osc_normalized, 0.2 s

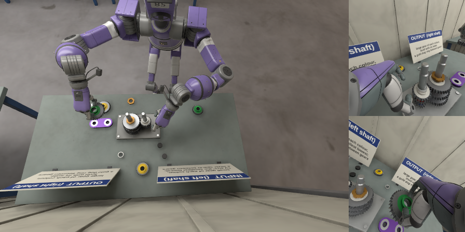R 635 -252 223, 0 3 -100, 100 6 0, 17, tips 17 24 107, 18 68 108, 6 44 63, -10 42 56. L 627 15 138, -6 -49 -87, -99 12 0, 27, tips 16 -18 107, 16 -76 107, 7 -43 74, -10 -40 66. Base. Camera 892 99 944, -35 2 -93, -9 99 6

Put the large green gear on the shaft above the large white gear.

[0.009, 0.264, 0.064, 0.007, -0.006, 0.122, 0.97, 0.000, 0.000, 0.000, 0.000, 0.000, 0.000, 0.000, 0.000, 0.000, 0.000, 0.000, 0.000, 0.000, 0.000, 0.000, 0.000, 0.000, 0.000, 0.45, 0.000, 0.000, 0.000, 0.000, 0.000, 0.000, 0.000, 0.000, 0.000, 0.000, 0.000, 0.000, 0.000, 0.000, 0.000]
